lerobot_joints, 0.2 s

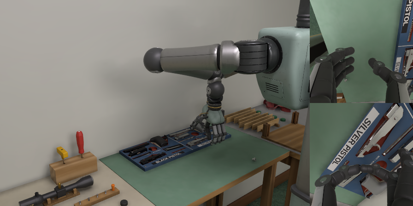R joints 79 5 -106 74 -65 -10 104, 538 36 70, 9 7 -99, 57 81 11, 0, tips 0 -11 129, 23 82 143, 0 5 130, -23 86 142. L joints 84 42 -110 137 -76 -20 3, 317 176 136, 0 0 -100, 100 0 0, 29, tips 0 24 145, 23 -23 146, 0 -23 147, -23 -23 147. Torso joints 889. Base. Camera -702 999 739, 84 -44 -32, -46 -89 0
{"right_j1.pos": 78.6, "right_j2.pos": 4.8, "right_j3.pos": -106.0, "right_j4.pos": 74.5, "right_j5.pos": -64.8, "right_j6.pos": -9.9, "right_j7.pos": 104.5, "right_grip.pos": 0, "right_thumb_x.pos": 0.0, "right_thumb_y.pos": -10.9, "right_thumb_z.pos": 128.5, "right_index_x.pos": 23.0, "right_index_y.pos": 82.2, "right_index_z.pos": 143.2, "right_middle_x.pos": 0.0, "right_middle_y.pos": 5.1, "right_middle_z.pos": 130.0, "right_ring_x.pos": -23.0, "right_ring_y.pos": 86.3, "right_ring_z.pos": 141.5, "left_j1.pos": 84.5, "left_j2.pos": 42.2, "left_j3.pos": -109.9, "left_j4.pos": 136.5, "left_j5.pos": -76.1, "left_j6.pos": -20.0, "left_j7.pos": 2.9, "left_grip.pos": 23, "left_thumb_x.pos": 0.0, "left_thumb_y.pos": 24.4, "left_thumb_z.pos": 144.7, "left_index_x.pos": 23.0, "left_index_y.pos": -23.2, "left_index_z.pos": 146.4, "left_middle_x.pos": 0.0, "left_middle_y.pos": -22.7, "left_middle_z.pos": 146.6, "left_ring_x.pos": -23.0, "left_ring_y.pos": -22.9, "left_ring_z.pos": 146.5, "t1.pos": 889.0, "forward.pos": 0.0, "left.pos": 0.0, "turn_left.pos": 0.0}

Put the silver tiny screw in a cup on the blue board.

{"right_j1.pos": 75.5, "right_j2.pos": -1.2, "right_j3.pos": -104.8, "right_j4.pos": 56.8, "right_j5.pos": -61.5, "right_j6.pos": -7.4, "right_j7.pos": 103.7, "right_grip.pos": 0, "right_thumb_x.pos": 0.0, "right_thumb_y.pos": -7.7, "right_thumb_z.pos": 126.7, "right_index_x.pos": 23.0, "right_index_y.pos": 82.5, "right_index_z.pos": 143.1, "right_middle_x.pos": 0.0, "right_middle_y.pos": 1.5, "right_middle_z.pos": 128.0, "right_ring_x.pos": -23.0, "right_ring_y.pos": 86.2, "right_ring_z.pos": 141.6, "left_j1.pos": 84.4, "left_j2.pos": 42.2, "left_j3.pos": -110.0, "left_j4.pos": 136.5, "left_j5.pos": -76.0, "left_j6.pos": -20.0, "left_j7.pos": 2.8, "left_grip.pos": 24, "left_thumb_x.pos": 0.0, "left_thumb_y.pos": 24.9, "left_thumb_z.pos": 144.9, "left_index_x.pos": 23.0, "left_index_y.pos": -23.5, "left_index_z.pos": 146.5, "left_middle_x.pos": 0.0, "left_middle_y.pos": -22.9, "left_middle_z.pos": 146.6, "left_ring_x.pos": -23.0, "left_ring_y.pos": -23.0, "left_ring_z.pos": 146.6, "t1.pos": 889.0, "forward.pos": 0.0, "left.pos": 0.0, "turn_left.pos": 0.0}
